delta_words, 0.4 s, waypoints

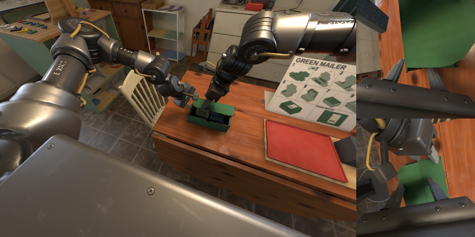R 125 387 379, -23 96 18, 35 -9 93, 60. L 83 469 454, 56 75 35, -52 65 -55, 57. Base. Head 20 55. Camera 1318, 0 81 58, 100 0 0

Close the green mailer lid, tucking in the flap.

R right 4 down 31 away 12 tipnear 1 close 1 L down 14 tipleft 1 open 2 B500500500
